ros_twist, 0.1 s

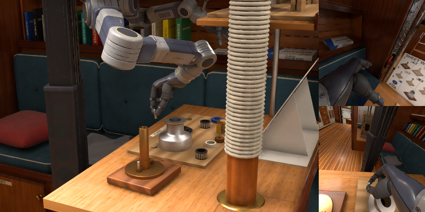R 254 -254 1011, -27 -25 -93, -70 71 1, 0, tips 18 37 124, 18 54 125, 6 45 63, -10 43 56, -22 42 51. L 525 250 1154, 41 -58 -71, -82 -57 0, 96, tips 15 12 123, 21 -106 124, 4 -106 125, -13 -107 122, -28 -104 102. Base. Camera 376 -1602 1440, -8 95 -29, 100 8 -1

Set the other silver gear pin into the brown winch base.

right_twist: {linear: {x: 0.055, y: -0.255, z: -0.096}, angular: {x: -0.21, y: 0.20, z: -0.07}}
right_gripper: {position: 0.000}
right_thumb: {thumb_x: 0.000, thumb_y: 0.000, thumb_z: 0.000}
right_index: {index_x: 0.000, index_y: 0.000, index_z: 0.000}
right_middle: {middle_x: 0.000, middle_y: 0.000, middle_z: 0.000}
right_ring: {ring_x: 0.000, ring_y: 0.000, ring_z: 0.000}
right_little: {little_x: 0.000, little_y: 0.000, little_z: 0.000}
left_twist: {linear: {x: 0.000, y: 0.000, z: 0.000}, angular: {x: 0.00, y: 0.00, z: 0.00}}
left_gripper: {position: 0.096}
left_thumb: {thumb_x: 0.000, thumb_y: 0.000, thumb_z: 0.000}
left_index: {index_x: 0.000, index_y: 0.000, index_z: 0.000}
left_middle: {middle_x: 0.000, middle_y: 0.000, middle_z: 0.000}
left_ring: {ring_x: 0.000, ring_y: 0.000, ring_z: 0.000}
left_little: {little_x: 0.000, little_y: 0.000, little_z: 0.000}
cmd_vel: {linear: {x: 0.000, y: 0.000}, angular: {z: 0.00}}
